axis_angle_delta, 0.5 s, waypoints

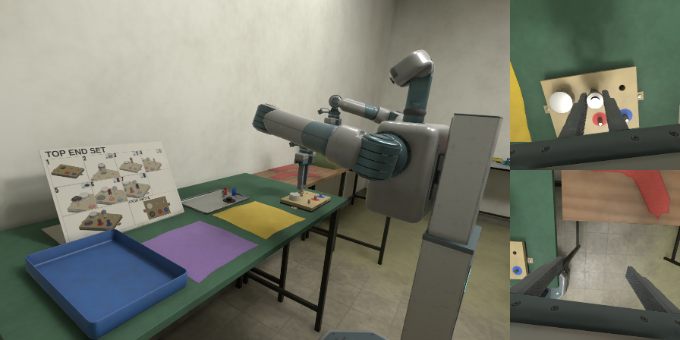R 589 -520 232, 0 0 -100, 0 -100 0, 128. L 519 -145 71, 0 0 -100, 9 -100 0, 30. Base. Camera -190 1039 448, 63 -74 -23, -74 -66 8

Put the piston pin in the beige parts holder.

right position: 0.0 0.0 0.0; rotation: -0.51 -0.86 -0.03 0.1
left position: 0.0 0.0 -0.6; gripper: 4.8
base: 0.0 0.0 0.0
